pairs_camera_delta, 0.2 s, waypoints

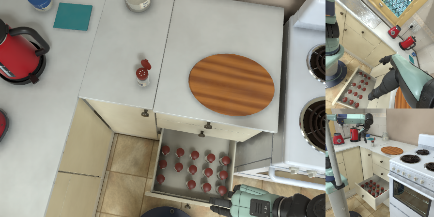R 186 251 649, 0 29 96, -98 -17 5, 96, tips 15 -12 123, 24 105 124, 6 106 125, -10 40 69, -22 38 62. Camera 1819, 0 -29 -96

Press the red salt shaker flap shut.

position x=-5 y=-12 z=+5 rotation rx=+0.0 ry=-0.1 rz=+3.2 grip=-18 thumb thumb_x=+0 thumb_y=+12 thumb_z=+1 index index_x=+0 index_y=-15 index_z=+1 middle middle_x=+0 middle_y=-12 middle_z=+0 ring ring_x=+0 ring_y=+1 ring_z=-3 little little_x=+0 little_y=+1 little_z=-2
